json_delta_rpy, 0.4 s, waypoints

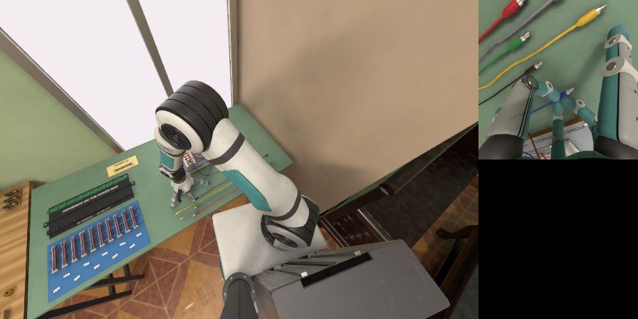R 385 325 15, 0 -1 -100, 94 35 -1, 4, tips 0 -9 131, 104 -34 137, 7 9 132, -6 8 132, -103 -33 138. Base. Camera 8 170 832, 50 -16 -85, -29 -96 0

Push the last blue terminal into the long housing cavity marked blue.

{"arm": {"position": {"x": 21.0, "y": -16.9, "z": 25.0}, "rotation": {"roll": -3.4, "pitch": 4.4, "yaw": -25.8}, "grip": 0.00, "thumb": {"thumb_x": 0.0, "thumb_y": 5.4, "thumb_z": -4.3}, "index": {"index_x": -5.2, "index_y": 1.8, "index_z": 4.4}, "middle": {"middle_x": -3.8, "middle_y": -4.7, "middle_z": -3.9}, "ring": {"ring_x": 3.8, "ring_y": -4.6, "ring_z": -3.9}, "little": {"little_x": 6.9, "little_y": 2.1, "little_z": 4.3}}, "base": {"forward": -0.5, "left": 0.4, "turn_left": 0.0}}
